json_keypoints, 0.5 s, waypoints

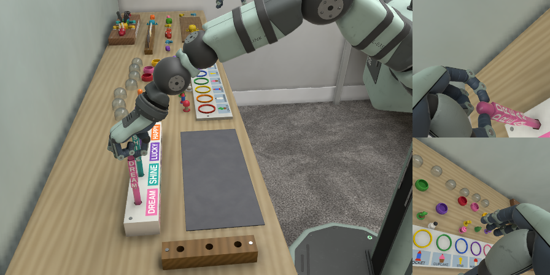R 546 -265 331, 0 0 -100, 97 -26 0, 81, tips 13 -10 103, 18 89 104, 3 90 105, -11 90 102. L 649 398 167, 0 0 -100, -87 -50 0, 2, tips 9 -28 90, 20 -48 92, 5 -36 61, -8 -34 54. Base. Camera 361 940 600, 19 -82 -54, -98 -22 -1
{"right": {"points": [545.8, -265.0, 450.7, 497.2, -252.1, 330.7, 594.4, -278.1, 330.7], "thumb": [12.5, -10.3, 103.3], "index": [17.8, 89.0, 104.3], "middle": [3.3, 89.6, 105.3], "ring": [-10.6, 89.9, 102.2]}, "left": {"points": [648.4, 398.7, 287.2, 639.2, 392.8, 167.2, 658.1, 403.7, 167.2], "thumb": [9.5, -28.0, 90.3], "index": [20.4, -48.4, 91.9], "middle": [5.5, -36.3, 60.5], "ring": [-8.0, -34.3, 54.3]}, "base": [0.0, 0.0, 0.000]}

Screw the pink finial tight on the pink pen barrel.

{"right": {"points": [546.0, -264.6, 450.7, 497.4, -251.9, 330.7, 594.5, -277.9, 330.7]}, "left": {"points": [648.5, 398.9, 286.5, 637.4, 391.9, 166.5, 660.0, 404.9, 166.5], "thumb": [6.7, -24.9, 90.3], "index": [22.7, -52.0, 91.9], "middle": [5.5, -36.3, 60.6], "ring": [-8.0, -34.3, 53.5]}, "base": [0.1, -0.1, 0.000]}
